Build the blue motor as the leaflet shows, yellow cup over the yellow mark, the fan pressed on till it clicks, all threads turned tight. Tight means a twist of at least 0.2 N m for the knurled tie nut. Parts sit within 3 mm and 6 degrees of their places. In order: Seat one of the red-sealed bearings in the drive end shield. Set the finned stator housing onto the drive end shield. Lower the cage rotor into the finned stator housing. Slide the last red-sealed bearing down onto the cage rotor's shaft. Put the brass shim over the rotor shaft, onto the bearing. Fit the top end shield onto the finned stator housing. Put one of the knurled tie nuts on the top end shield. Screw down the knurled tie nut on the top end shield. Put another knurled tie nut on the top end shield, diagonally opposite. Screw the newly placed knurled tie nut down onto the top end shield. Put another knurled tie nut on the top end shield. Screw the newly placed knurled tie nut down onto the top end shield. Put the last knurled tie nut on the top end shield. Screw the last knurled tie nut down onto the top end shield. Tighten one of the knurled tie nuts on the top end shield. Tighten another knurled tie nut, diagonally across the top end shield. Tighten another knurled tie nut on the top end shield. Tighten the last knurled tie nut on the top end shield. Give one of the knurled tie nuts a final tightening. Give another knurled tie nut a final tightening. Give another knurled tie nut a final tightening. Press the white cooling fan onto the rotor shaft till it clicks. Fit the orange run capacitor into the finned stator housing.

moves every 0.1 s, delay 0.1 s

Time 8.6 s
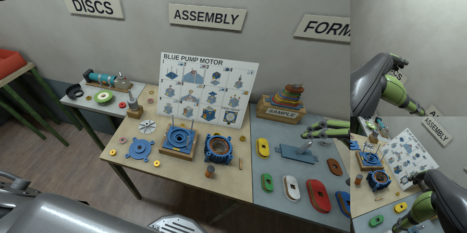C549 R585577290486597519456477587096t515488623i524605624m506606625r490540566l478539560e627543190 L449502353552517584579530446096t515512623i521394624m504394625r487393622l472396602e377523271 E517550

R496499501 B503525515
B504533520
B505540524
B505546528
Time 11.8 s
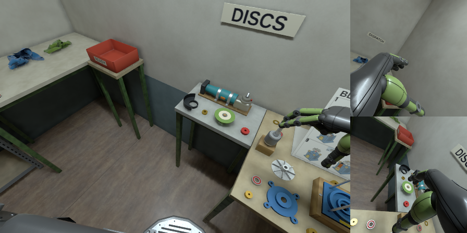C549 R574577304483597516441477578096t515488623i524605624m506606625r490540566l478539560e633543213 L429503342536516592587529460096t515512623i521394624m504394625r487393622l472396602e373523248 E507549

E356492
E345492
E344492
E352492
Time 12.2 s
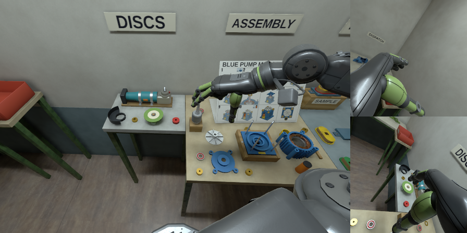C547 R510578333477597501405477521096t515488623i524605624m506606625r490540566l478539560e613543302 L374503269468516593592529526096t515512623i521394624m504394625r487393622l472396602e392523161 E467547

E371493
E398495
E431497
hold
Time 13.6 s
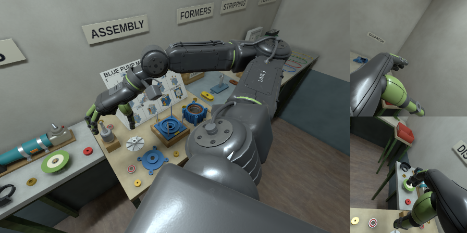C545 R454584323481598490406479472081t515498624i524592626m506596625r490540566l478539560e559544350 L372504197424516563565529570096t515512623i521394624m504394625r487393622l472396602e444524114 E435545

R498554497500508493500t500513500i500488500m500488500
R498557498501509493500t500512500i500489500m500488500
R498558498502510494500t500510500i500495500m500494500
R498558497504511494500t500504500i500497500m500495500
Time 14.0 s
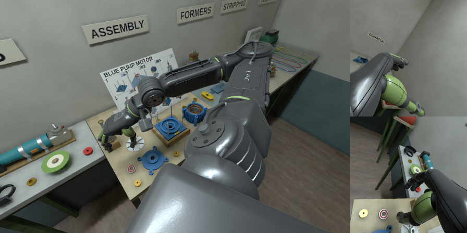C545 R454611321492599492401491485051t515513624i524578625m506581625r490540566l478539560e551550355 L372504197424517563565529570096t515512623i521394624m504394625r487393622l472396602e444524114 E435545

R498555498505511495500t500503500i500499500m500496500
R498549498505510496500t500504499i500496499m500496499
R499536499503507497500t501519496i499489498m500490497r500501498l501501498
R499523499502504498500t500507499i500496499m500496499r500500499l501500500
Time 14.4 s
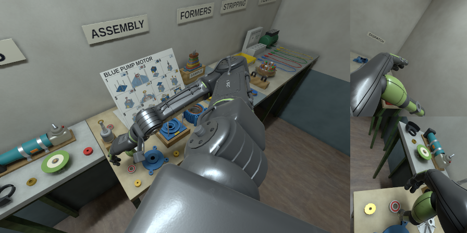C545 R453632320498600498400498499039t515521623i524574625m506576624r490540565l479539559e542562357 L372504197424517563565529570096t515512623i521394624m504394625r487393622l472396602e444524114 E435545

R500511501t500496501i500504501m500502501r500500501
Rl500500501
Rr500500501
Ri500501500
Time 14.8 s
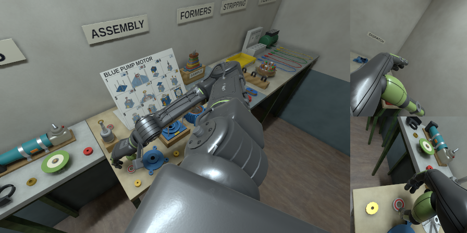C545 R453636321499600499400499500044t515518624i524577625m506577625r490540566l479539560e541564357 L372504197424516563565529570096t515512623i521394624m504394625r487393622l472396602e444524114 E435545

hold
hold
hold
R501498500
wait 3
R500502500
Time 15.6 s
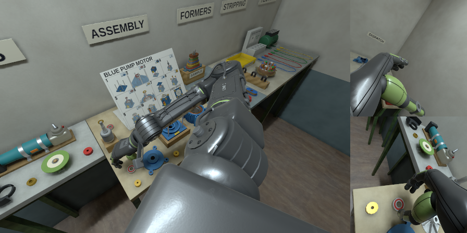C545 R453635321499600499400499500045t515517624i524577625m506577625r490540566l479539560e541563357 L372504197424516563565529570096t515512623i521394624m504394625r487393622l472396602e444524114 E435545

R501506501500501500500
R502511502
R502515503
R502517502
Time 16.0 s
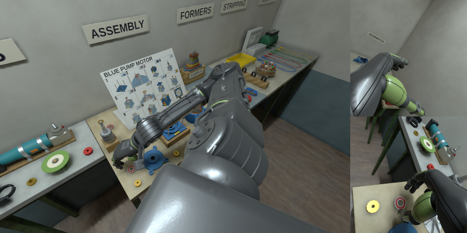C545 R454639322499600499400499501045t515517624i524577625m506577625r490540566l479539560e541564357 L372504197424516563565529570096t515512623i521394624m504394625r487393622l472396602e444524114 E435545

R501517501
R501513500
R501509500
hold
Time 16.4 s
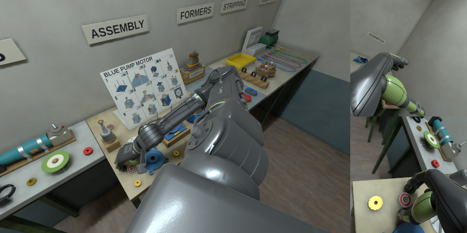C545 R454646322499600499400499501045t515517624i524577625m506577625r490540566l479539560e540568357 L372504197424516563565529570096t515512623i521394624m504394625r487393622l472396602e444524114 E435545

hold
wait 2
Rt500506500i500495500m500495500
hold
Ri500495500
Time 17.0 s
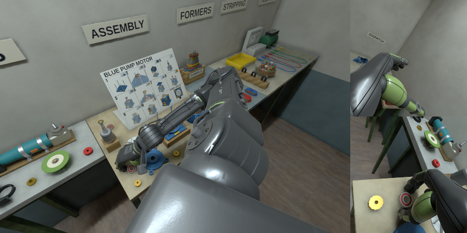C545 R454646322499600499400499501041t515519625i524575625m506575625r490540566l479539560e540568357 L372504197424516563565529570096t515512623i521394624m504394625r487393622l472396602e444524114 E435545

R500500500t500505500i500495500m500495500
Ri500495500m500495500
Rt500505500i500495500
Rt500505500i500495500m500495500
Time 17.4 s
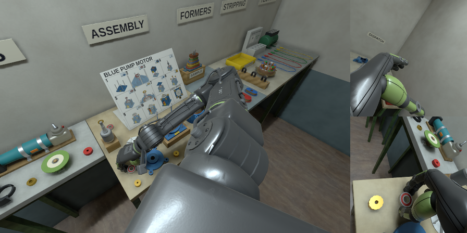C545 R454646322499600499400499501030t515523625i524568626m506568625r490540566l479539560e540568357 L372504197424516563565529570096t515512623i521394624m504394625r487393622l472396602e444524114 E435545

Rt500501500i500499500m500495500
Rt500509498i499496499m500497499r500500499
Rt501517496i499493498m500495498r500500497l500500497
Rt502525493i499490497m500492496
Rt502523493i499490497r500500497l501500497
Rt502523493i499488497m500490496r500500497l501501498
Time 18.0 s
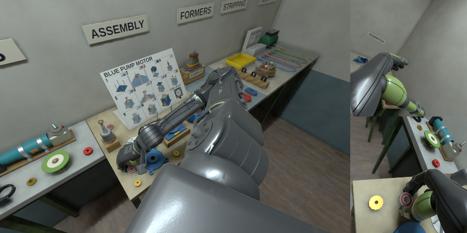C545 R454646322499600499400499501027t515525625i524567625m506567625r490540564l479539557e540568357 L372504197424516563565529570096t515512623i521394624m504394625r487393622l472396602e444524114 E435545

Ri498488497l501501498
Rr500500497l500500498
Rr500500497l500500498
hold
Rr500501497l500501498
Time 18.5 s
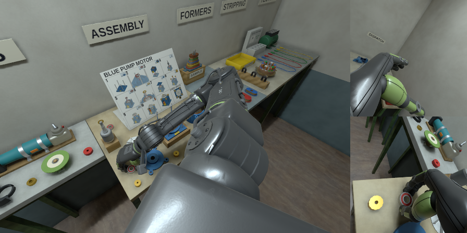C545 R454646322499600499400499501027t515525624i524567625m506567625r490540560l479540554e540568357 L372504197424516563565529570096t515512623i521394624m504394625r487393622l472396602e444524114 E435545

hold
hold
R501497500r500501499l500501499
R502492502500502500500
R506483509500506500500
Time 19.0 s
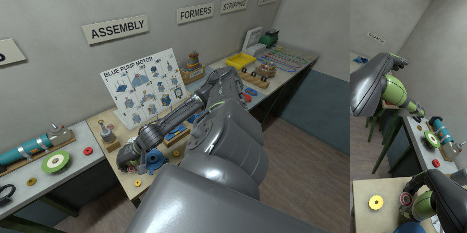C545 R454646322499600499400499501027t515525624i524567626m506567625r490541557l478541552e540568357 L372504197424516563565529570096t515512623i521394624m504394625r487393622l472396602e444524114 E435545

R513475517500510500500r499501499l500500499
R522468528500516500500
R529465537500521500500
R531464540501523500500e533451484
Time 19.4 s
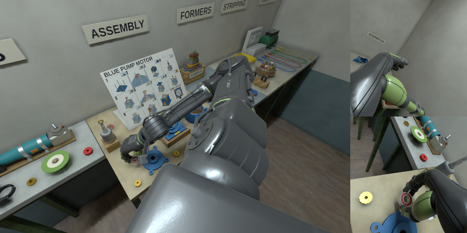C545 R461634332499600499402499521027t515525624i524567626m506567625r490542556l478542551e551551355 L372504197424516563565529570096t515512623i521394624m504394625r487393622l472396602e444524114 E435545

R531464541501524500500e532455479
R532464542500524500500e530458474
R532464541500523500500
R531464542500523499500
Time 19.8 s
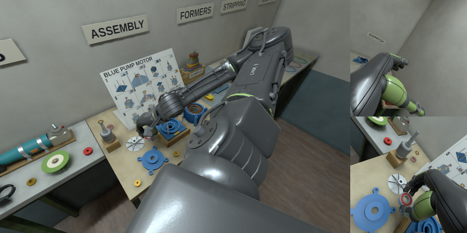C545 R475619350498600500416499554027t515525624i524567626m506567625r490542556l478542551e564532344 L372504197424516563565529570096t515512623i521394624m504394625r487393622l472396602e444524114 E435545

R531465541500523499500
R529471538500522499500
R525481534500520500500
R518505524500514500500
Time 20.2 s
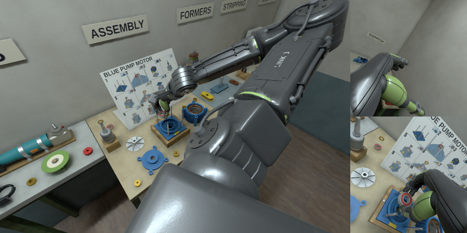C545 R488605367499600500438500579027t515525624i524567626m506567625r490542556l478542551e570521334 L372504197424516563565529570096t515512623i521394624m504394625r487393622l472396602e444524114 E435545

R511529515500508499500
R504546507501503499500
R501551502
R499541499
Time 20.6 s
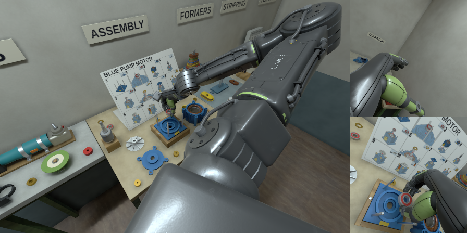C545 R492616373499600499447500585027t515525624i524567626m506567625r490542556l478542551e568527339 L372504197424516563565529570096t515512623i521394624m504394625r487393622l472396602e444524114 E435545

R499526498500500500500
R500512498
hold
hold
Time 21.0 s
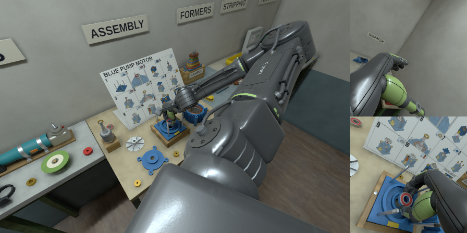C545 R492629373499600499447500585027t515525624i524567626m506567625r490542556l478542551e565535344 L372504197424516563565529570096t515512623i521394624m504394625r487393622l472396602e444524114 E435545

hold
R500501500500500501500
R500504501499500502500
R500506501499500502500
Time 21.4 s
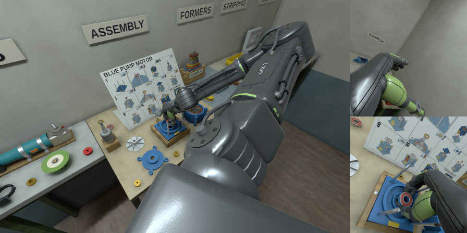C545 R492630373498600500447500585027t515525624i524567626m506567625r490542556l478542551e565535344 L372504197424516563565529570096t515512623i521394624m504394625r487393622l472396602e444524114 E435545

R500507501499500503500
R501506500
R500505500
R500504499
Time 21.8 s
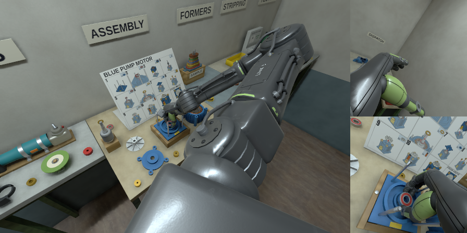C545 R492633373495600498447499585027t515525624i524567626m506567625r490542556l478542551e565536344 L372504197424516563565529570096t515512623i521394624m504394625r487393622l472396602e444524114 E435545

R499502499
hold
hold
R500501500t501511498i499494499m500495499
Rt499500500i500499500m500499500
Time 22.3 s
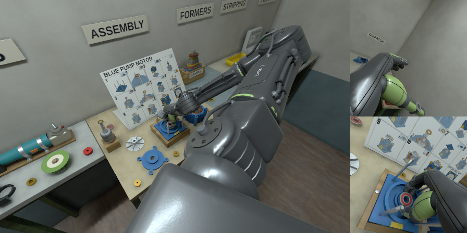C545 R492634373495600498448499585027t515525624i524567626m506567625r490542556l478542551e565537345 L372504197424516563565529570096t515512623i521394624m504394625r487393622l472396602e444524114 E435545

Rt500498500i500502500m500502500
Rt500497500i500504500m500504500
hold
hold
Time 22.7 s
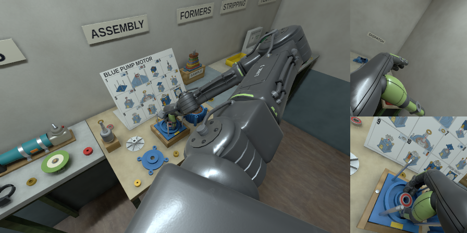C545 R492634374495600498447499585031t515522625i524568625m506568625r490542556l478542551e565537345 L372504197424516563565529570096t515512623i521394624m504394625r487393622l472396602e444524114 E435545

Ri500502500m500503501
Rm500503501
R500499499m500504501
R500498499500500499500
R499496499501500499500m500503501
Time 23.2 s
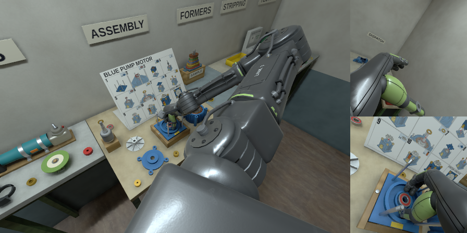C545 R492634373495600498447499585035t515521625i524572625m506571624r490542556l478542551e565537345 L372504197424516563565529570096t515512623i521394624m504394625r487393622l472396602e444524114 E435545

R499493499502500498500m500499500r500499502l500499501
R499492498r500499504l500499504
R500494498501500498500t500501500l500499503
R500496499r500499506l501499505
